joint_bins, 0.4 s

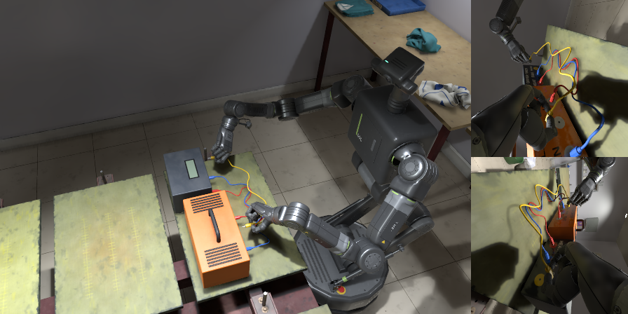R joints 49 30 -24 83 70 -69 -86, 627 -194 84, 67 2 -74, -3 100 0, 2, tips 19 34 107, 18 57 108, 7 45 62, -10 43 56, -22 42 51. L joints 39 25 -19 100 56 -75 -72, 573 155 86, 66 3 -75, -5 100 0, 2, tips 18 -34 106, 19 -58 108, 7 -45 62, -10 -43 56, -22 -42 51. Torso joints 303. Base. Camera 824 905 1286, -17 -66 -73, -97 25 1

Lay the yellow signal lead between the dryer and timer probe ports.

101 126 136 133 127 172 86 0 128 129 127 128 127 127 128 128 129 128 128 128 128 128 128 122 124 127 117 124 139 116 0 128 128 128 128 128 128 128 128 128 128 128 128 128 128 128 128 128 128 128
